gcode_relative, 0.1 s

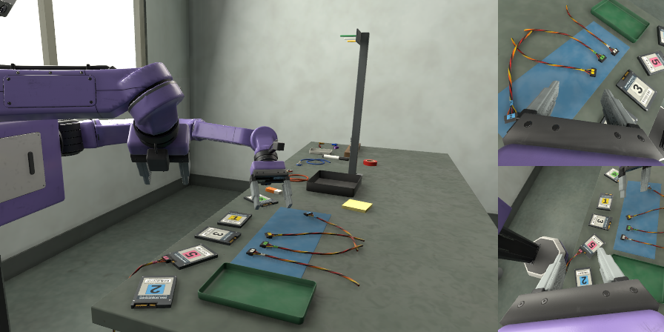R 566 -39 218, -24 61 -76, 93 37 0, 60. L 692 313 65, 33 -61 -72, -87 -49 0, 80. Camera 915 -652 409, -28 93 -24, 95 30 3

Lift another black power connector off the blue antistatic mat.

T2 G91 G1 X7.0 Y14.5 Z-0.9 A-0.7 B-0.3 C3.8 S79.9
